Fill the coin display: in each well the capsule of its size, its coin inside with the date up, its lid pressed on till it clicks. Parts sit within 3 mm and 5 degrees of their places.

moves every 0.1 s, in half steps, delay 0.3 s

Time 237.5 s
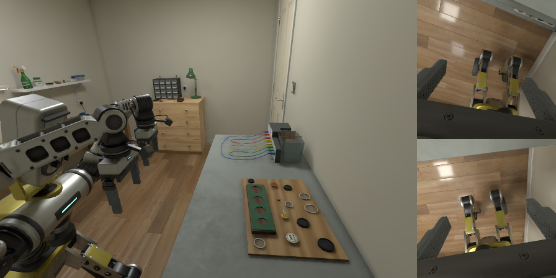C523 R441585363500600500494500400110e386549320 L439590429500600500495500400110e392555481

hold
R500498500 L500496500
R500490500e500490500 L500490500e500490500
R500478500e500478500 L500480500e500478500
R500468500e500466500 L500468500e500466500
R500460500e500460500 L500460500e500460500
R500452500e501458502 L500452500e500456497
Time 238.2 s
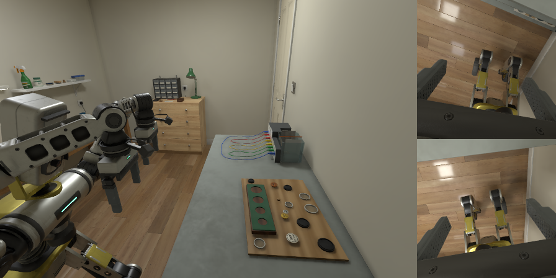C523 R441583363500600500494500400110e386547320 L439588429500600500495500400110e392553480

R500450500e502458503 L500450500e500456497
R500452500e501458502 L500450500e500458497
R500456500e501458502 L500456500e502458499
R500458500e500458500 L500458500e500458500
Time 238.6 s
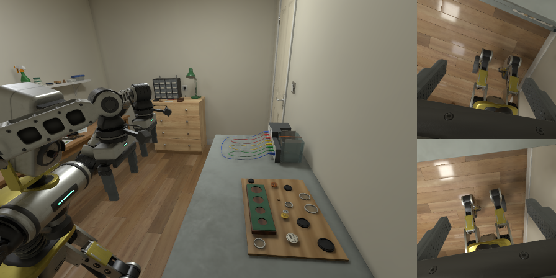C523 R441574363500600500494500400110e386540320 L439579429500600500495500400110e392546480

R500462500e500458500 L500462500e500458500
R500460500e500458500 L500460500e500458500
R500458500e500458500 L500458500e500458500
R500458500e500458500 L500458500e500458500
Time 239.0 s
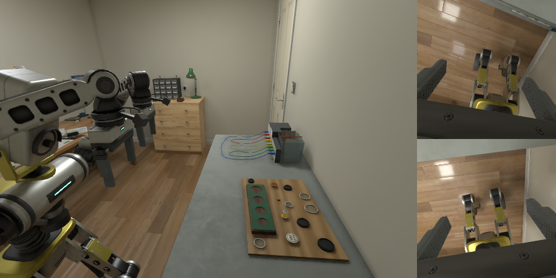C523 R441564363500600500494500400110e387531321 L439569429500600500495500400110e392537480

R500458500e500458500 L500460500e500460500
R500460500e500458500 L500462500e501460502
R500460500e500458500 L500460500e501458502
R500458500e500458500 L500456500e500458500
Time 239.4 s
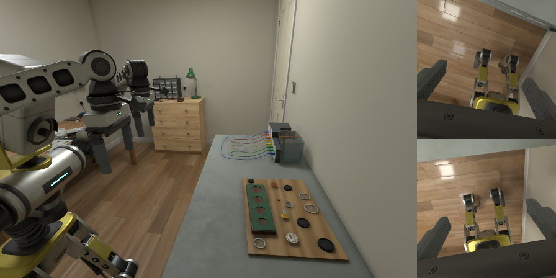C523 R441556363500600500494500400110e387522320 L439561429500600500495500400110e392528480

R500458500e500458500 L500456500e500458500
R500458500e500458500 L500458500e500458500
R500458500e500458500 L500460500e500458500
R500458500e500458500 L500460500e500458500
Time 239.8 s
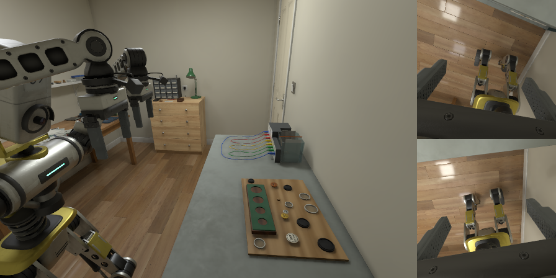C523 R441546363500600500494500400110e387513320 L439551429500600500495500400110e392519480

R500460500e500458500 L500460500e500458500
R500464500e500458497 L500462500e498458501
R500470500e499458496 L500468500e500460503
R500478500e499468496 L500478500e501470504
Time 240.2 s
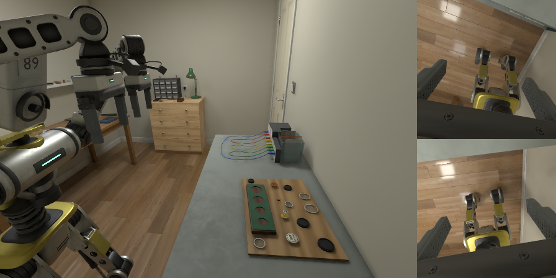C523 R441537363500600500494500400110e387504321 L439543429500600500495500400110e392510480

R500488500 L500490500
hold
hold
hold
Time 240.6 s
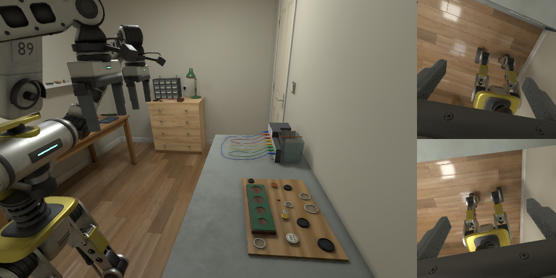C523 R441532363500600500494500400110e386495320 L439537429500600500494500400110e392502481

hold
B501500503
B504500510
B508500519
B512500527
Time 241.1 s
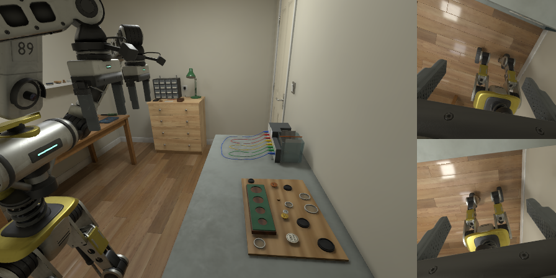C523 R441532363500600500494500400110e387495320 L439537429500600500495500400110e392502481

R502500503 B516501536
L501500502 B519501544
B522501552
L500500503 B525501559
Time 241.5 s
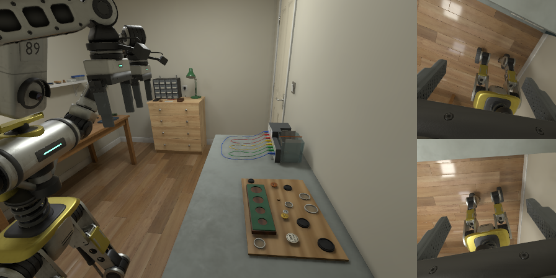C523 R447531369500600500501500400110e393495322 L440537435500600500501500400110e391502483

B527502565
B529502570
R500500503 B531502574
B533502578
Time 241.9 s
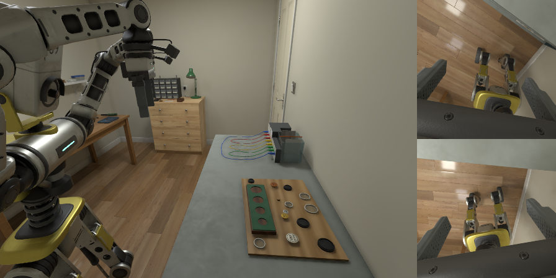C523 R459531387500600500517500401110e413495331 L442536450500600500517500401110e386502489

B534502580
B535503582
L498500501 B535503583
B535503583
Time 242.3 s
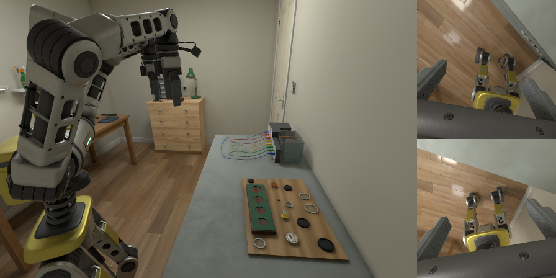C523 R472532417500600500541500409110e444495354 L439537474500600500542500409110e374502498

B535502581
B534502579
B532502576
B530502571
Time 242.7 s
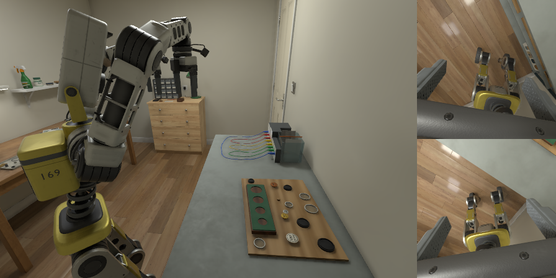C523 R477531449500600500563500422110e466495381 L431537496500600500563500422110e362502504

B528502566
B525502560
B522501554
R499500498 B520501547
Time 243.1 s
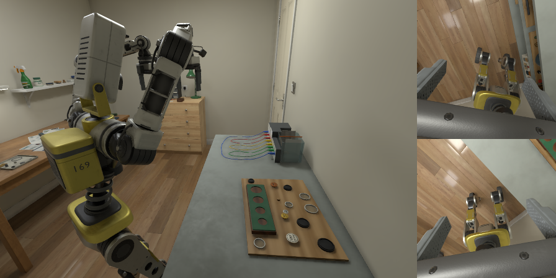C523 R476531474500600500576500435110e476495401 L422537511500600500577500436110e354502505

R500500497 L502498499 B517501539
B513500530
L502500499 B509500521
B505500513
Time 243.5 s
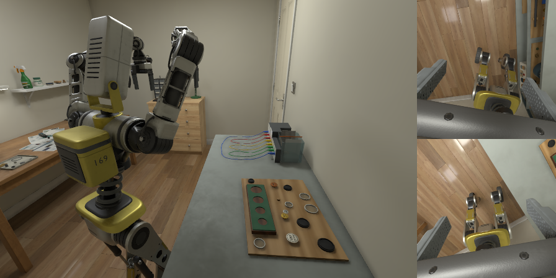C523 R470532495500600500586500449110e484495427 L411536523500600500586500450110e344502506

R500500497
hold
hold
hold
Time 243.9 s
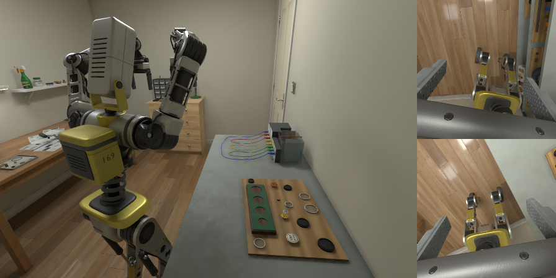C523 R468532501500600500588500453110e485495433 L408537526500600500588500453110e342502505

hold
R510510490500506500460e520506490
R524522475500512500460e541514478
R543536460500518500460e563524465
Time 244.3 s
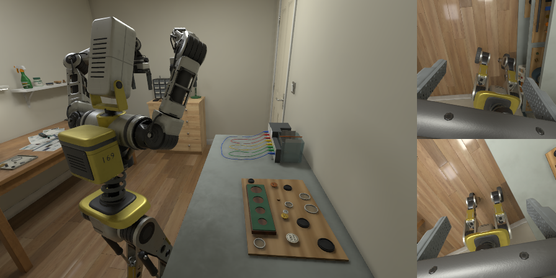C523 R469532500500600500588500453110e485495433 L408536526500600500588500453110e342502505

R553546447500524500482e575532454
R559552441500526500500e574536445
R559552441500526500500e568542444
R557552442500528500500e564548445
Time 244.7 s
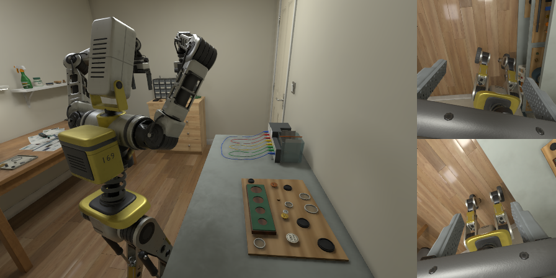C523 R475537494500600500583500444054e493498428 L408536526500600500588500453110e342502505

R557552442500528500500e560554447
R560552443497526500500e555558446
R560552443497526500500e546560445
R557552442500526500500e545570443
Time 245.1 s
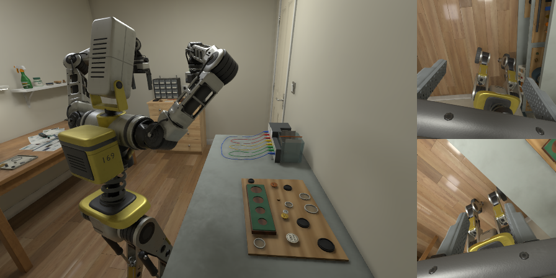C523 R487549481500600500570500428052e509507416 L408536526500600500588500453110e342502505

R557552442500528500500
R558552444500528500500
R558552444499526498500e525580445
R557552442499526498500
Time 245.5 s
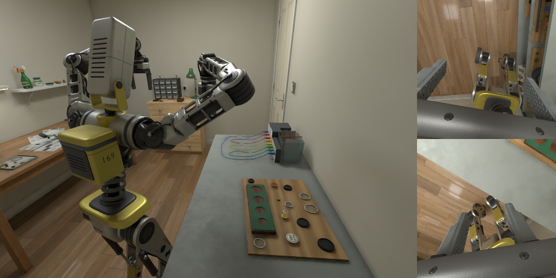C523 R500560469500600500554500416052e520521404 L408536526500600500588500453110e342502505

R559552441500528500500
R560552443500528500500
R555550443499526498500
R547542452499522498500
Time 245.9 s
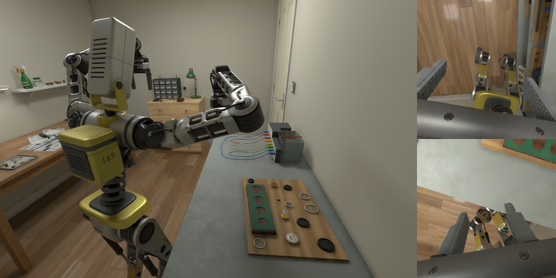C523 R514573455500600500533500406052e526543388 L408536526500600500588500453110e342502505

R539534462500518500500
R536532467500516500500
R541536461500518500500e484538467 Le500498500
R550544450497522500500e477536457
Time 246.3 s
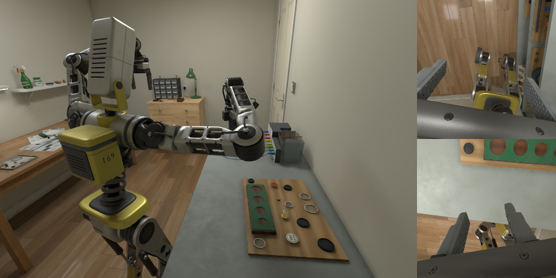C523 R524582445500600500518500402052e525556380 L408536526500600500588500453110e342502505

R559552441497526500500e470538450
R559554441500528500500e467530450
R558552444500528500500e467514454
R557552442499526498500e469504460
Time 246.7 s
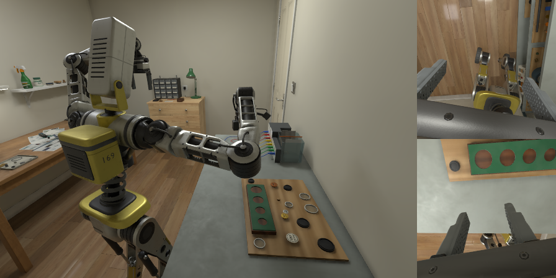C523 R535592434500600499501499400052e520567371 L408536526500600500588500453110e342502505

R558552444500526497500e470496462
R560554443500528500500e476498470
R560552443500528500500e480508480
R558552444499526498500
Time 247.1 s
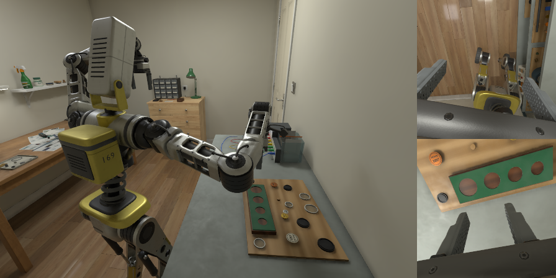C523 R546602423500600500483500401052e514569364 L408536526500600500588500453110e342502505

R557552442499526498500
R557554442500528500500
R548544451502524499500
R536532464499516498500e502506503
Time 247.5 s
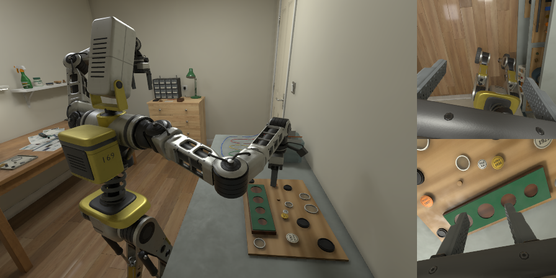C523 R558613411500600499464499407052e510569359 L408536525500600500588500453110e342502505

R522518479499510498500
hold
hold
hold
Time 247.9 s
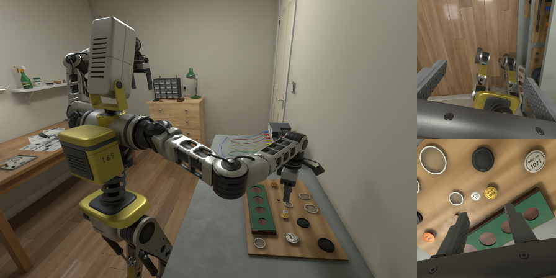C523 R568622401500600499449499414052e510569359 L408536526500600500588500453110e342502505

R500500500
R502500496
R510502486499500498500
R519506472499500496506
R530510452498500494500
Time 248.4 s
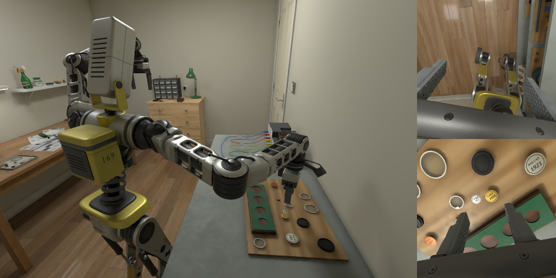C523 R568622401500600499449500414052e510569359 L408536526500600500588500453110e342502505

R536512437497500495500
R542512431497500495500
R545514429497500495500e502502503
R545518429497500495500e509504509
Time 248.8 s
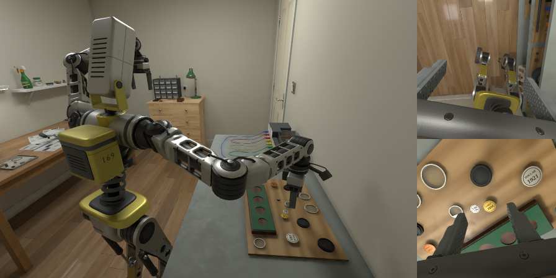C523 R572623395503600499449500414058e509569358 L408536526500600500588500453110e342502505

R544526431497500495500e511502512
R539536438497500495500
R531544451497500495500
R519544472498500494500
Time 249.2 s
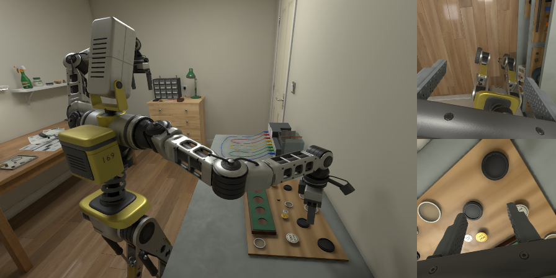C523 R583627377506600496449500414058e511569359 L408536526500600500588500453110e342502505

R508536487498500494500
R502518496498500497500
hold
hold
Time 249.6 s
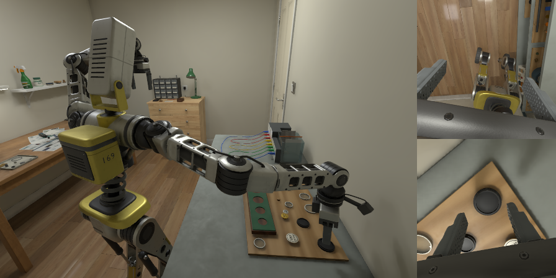C523 R588635369509599495449500414058e512569361 L408536526500600500588500453110e342502505

R500502500
R500514500
R502526499
R502528499
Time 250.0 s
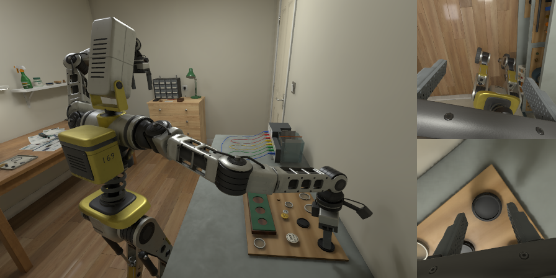C523 R588638368511599493449500414058e512569361 L408536526500600500588500453110e342502505

R500522500
R500514500
R500510500
hold
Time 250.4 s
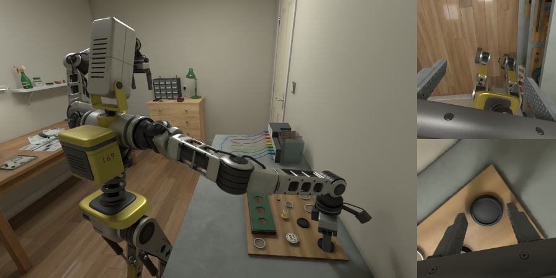C523 R588642368510599494449500414058e513570363 L408536526500600500588500453110e342502505

hold
R500500500500500500479
hold
hold
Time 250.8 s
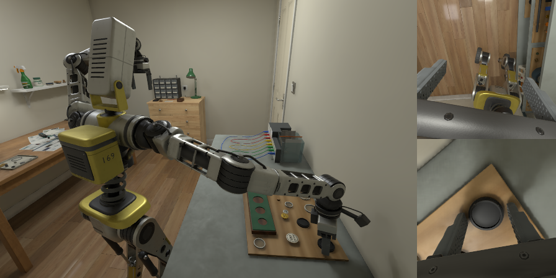C523 R588644368510599493449500414058e514570363 L408536526500600500588500453110e342502505

hold
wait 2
R500480500e497504495
R498458504e492502489
R490442520501500502500e490498485
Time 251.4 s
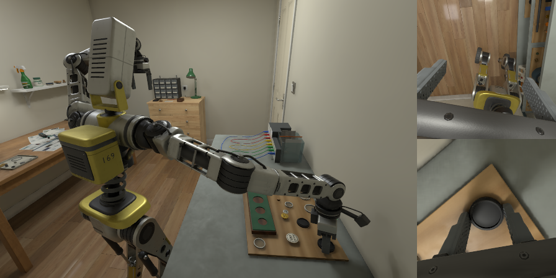C523 R588644368510599493449500414048e514570363 L408536526500600500588500453110e342502505

R478438538502500503500
R465454562502500503500
R455480579501500504500
R451496587502500506500e494504495
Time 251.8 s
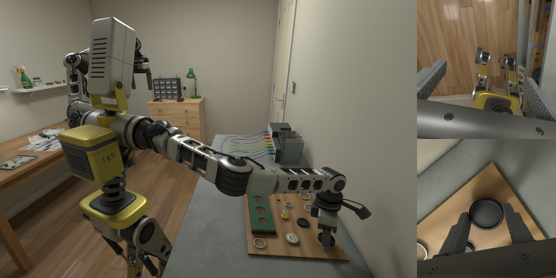C523 R588637370510599494449500414048e512570361 L408536525500600500588500453110e342502505

R451500589503500505500e496506498
R451500589503500505500e502502503
R452500591503500505500e509496509
R449502590503500505500e515494514
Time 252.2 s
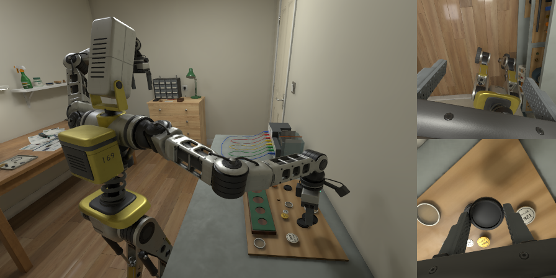C523 R579630385508600495449499414048e509569358 L408537526500600500588500453110e342502505

R451502589e517492517
R451500589502500503500e522490524
R451500589503500505500e525488529
R452502588503500505500e526492533
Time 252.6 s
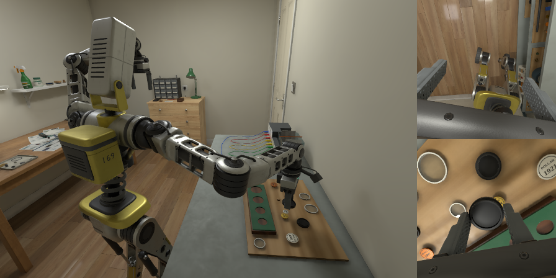C523 R568631405505600497449500414048e511569360 L408537526500600500588500453110e342502505

R455506581502500503500e527488535
R465512564502500503500
R475520540503500505500
R490512520
